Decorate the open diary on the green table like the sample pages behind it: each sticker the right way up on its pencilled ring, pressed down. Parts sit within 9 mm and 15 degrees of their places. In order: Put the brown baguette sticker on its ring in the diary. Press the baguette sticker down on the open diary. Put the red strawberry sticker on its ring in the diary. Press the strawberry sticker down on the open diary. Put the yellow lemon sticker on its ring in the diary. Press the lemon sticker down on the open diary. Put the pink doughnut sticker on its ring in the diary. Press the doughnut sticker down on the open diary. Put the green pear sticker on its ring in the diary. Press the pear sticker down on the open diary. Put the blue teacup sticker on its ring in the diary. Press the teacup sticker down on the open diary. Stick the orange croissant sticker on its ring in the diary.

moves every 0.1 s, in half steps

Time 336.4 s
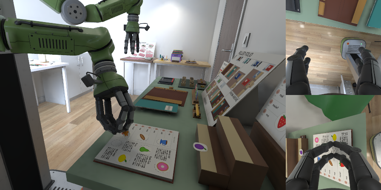C519 R485554339530583452414546525000t518493646i518506646m482508646r482494646e399489335 L485513476500600500485500401126t518574647i518426647m482426647r482574647e423474438

R460530492505500516500t500503499
R476522495505502518500
R488514498505502516500
R494506500502500510500
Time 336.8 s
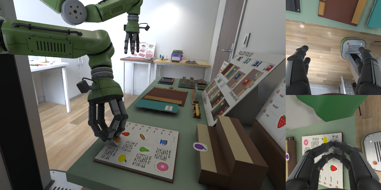C519 R480559338520587455410535527000t518493646i518506646m482508646r482494646e399489335 L485513476500600500485500401126t518574647i518426647m482426647r482574647e422474438

Re504490502 Le500502500
hold
hold
hold
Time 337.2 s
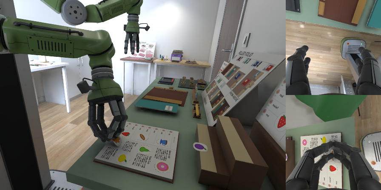C519 R480559338520587455410534526000t518493646i518506646m482508646r482494646e399488335 L485513476500600500485500401126t518574647i518426647m482426647r482574647e423474438

hold
hold
Rt500502499
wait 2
R498506498505500516500i500497499r500504498
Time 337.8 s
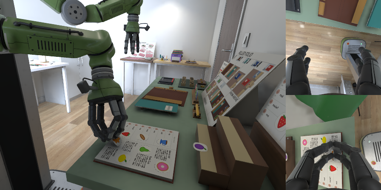C519 R480559338520587455410534526000t518493646i518506646m482508646r482494646e399488335 L485513476500600500485500401126t518574647i518426647m482426647r482574647e423474438

R496512500509500532500t500497499i500502499m500500499r500499499
R500514500511500538500t500491500i500510500m500506500r500492500
R500516498511500538500t500488501i500513501m500507500r500489501
R500512498511500536500m500505499r500490501
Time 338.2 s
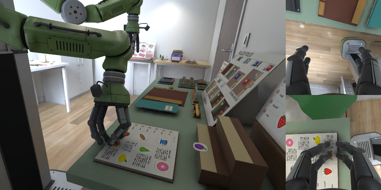C519 R479562338494593463404505528016t518483646i518516646m482515646r482486646e410487339 L485513476500600500485500401126t518574647i518426647m482426647r482574647e423474438

R500508500509500532500m500504500r500494500
R496508500507500522500t500499500i500502500r500495501
R494508500505500514500
R492508498r500494503
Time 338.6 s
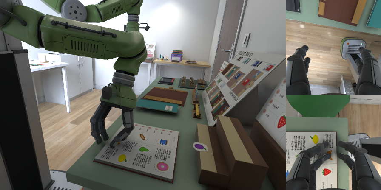C519 R480562339481593467404490528022t518481647i518519647m482518646r482485644e419485340 L485513476500600500485500401126t518574647i518426647m482426647r482574647e423474438

Rt500501500i500499500r500493503
Rr500493504
Rr500492504
hold
Rr500491504
R492508498t500497500i500503500m500503500r500487505
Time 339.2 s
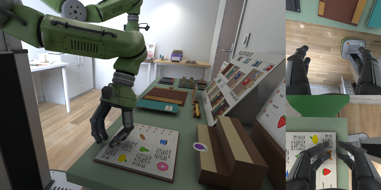C519 R479562339481593468404490528020t518482647i518518647m482518646r482484645e419485340 L485513476500600500485500401126t518574647i518426647m482426647r482574647e423474438

R492496498t500494500i500506500m500506500r500483504
R492480498r500482504
R492458500r500484503
R486440503r500498500
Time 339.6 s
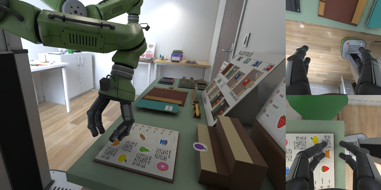C519 R478556339480592467404489528032t518476647i518524647m482523646r482467649e418483340 L485513476500600500485500401126t518574647i518426647m482426647r482574647e423474438

R474430505r500507498
R464424509r500509498
R456426512r500506498
R454434512
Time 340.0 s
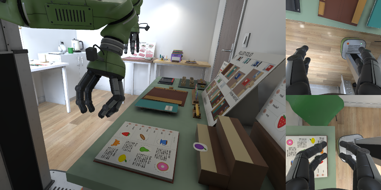C519 R470540341481593467404490527032t518476647i518524647m482524646r482475647e410478338 L485513476500600500485500401126t518574647i518426647m482426647r482574647e422474438

R456446512
R460458510
R468470507
R476478505
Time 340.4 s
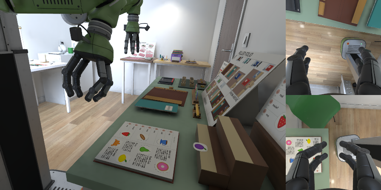C519 R463532343481592467404490527032t518476647i518524647m482524646r482476646e403472337 L485513476500600500485500401126t518574647i518426647m482426647r482574647e423474438

R486488503
hold
hold
hold
hold
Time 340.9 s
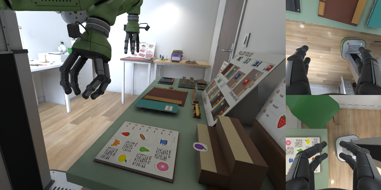C519 R462531344480592467404489528032t518476647i518524647m482524646r482476646e403471336 L485513476500600500485500401126t518574647i518426647m482426647r482574647e423474438

hold
hold
hold
hold
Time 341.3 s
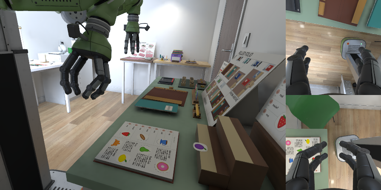C519 R462531344480592467405489528032t518476647i518524647m482524646r482476646e403471336 L485513476500600500485500401126t518574647i518426647m482426647r482574647e423474438

hold
hold
hold
hold
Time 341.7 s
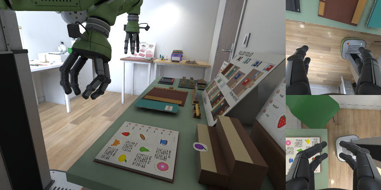C519 R462531344480592467405489528032t518476647i518524647m482524646r482476646e403471336 L485513476500600500485500401126t518574647i518426647m482426647r482574647e423474438

done
